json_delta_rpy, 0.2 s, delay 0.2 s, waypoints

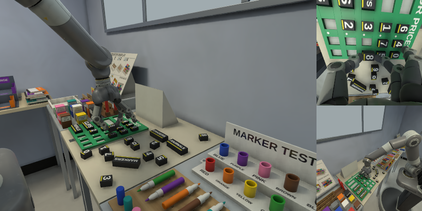R 515 266 921, 7 -1 -100, 99 -12 7, 29, tips 0 -28 176, 30 97 175, 0 24 178, -30 97 176. Base. Camera 152 -437 1253, 64 70 -32, 73 -68 -3

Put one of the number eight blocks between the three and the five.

{"arm": {"position": {"x": -2.1, "y": 34.1, "z": -20.7}, "rotation": {"roll": 0.3, "pitch": -0.1, "yaw": 0.1}, "grip": 0.10, "thumb": {"thumb_x": 0.0, "thumb_y": 5.9, "thumb_z": -1.8}, "index": {"index_x": 0.0, "index_y": -2.2, "index_z": 1.0}, "middle": {"middle_x": 0.0, "middle_y": -9.4, "middle_z": -2.8}, "ring": {"ring_x": 0.0, "ring_y": -0.1, "ring_z": 0.1}}, "base": {"forward": -0.1, "left": 0.0, "turn_left": 0.0}}
